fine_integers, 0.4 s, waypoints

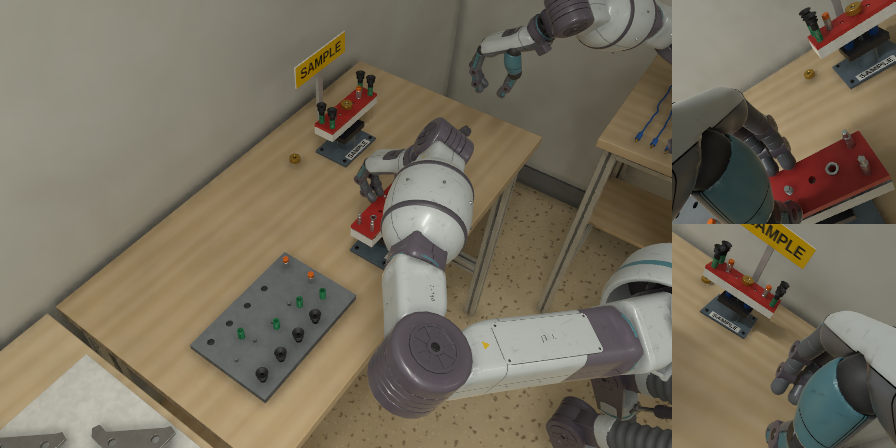R 690 -115 239, 0 0 -100, 99 15 0, 28, tips 21 34 153, 34 82 155, 9 82 154. L 678 258 149, 1 -1 -100, -98 -20 -1, 35, tips 20 -31 152, 33 -83 153, 10 -88 154. Camera 92 997 1123, 47 -47 -75, -71 -71 0
69031,-11521,23929,-20476,-23774,21,2825,2104,3375,15303,3408,8245,15495,931,8235,15447,67791,25789,14857,24293,-19869,245,3457,1986,-3069,15231,3305,-8330,15346,969,-8803,15381

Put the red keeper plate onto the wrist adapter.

69035,-11521,23925,-20476,-23773,22,2869,2107,3385,15304,3405,8251,15493,929,8241,15443,67808,25820,14319,24295,-19883,253,1953,2207,-3662,15034,3301,-8728,15346,874,-8796,15274
